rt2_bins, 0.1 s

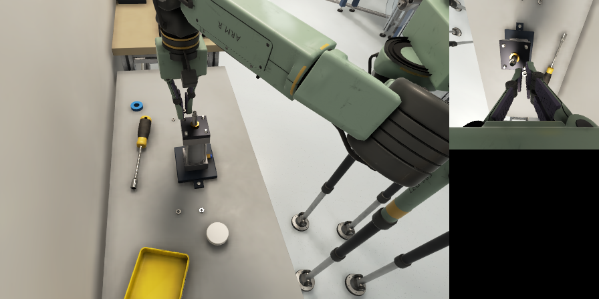R 678 91 187, 0 -1 -100, 93 37 0, 7. Base. Camera 575 513 584, 1 -63 -78, -99 -11 8

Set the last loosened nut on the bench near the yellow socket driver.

0 128 127 137 129 129 123 246 128 128 128
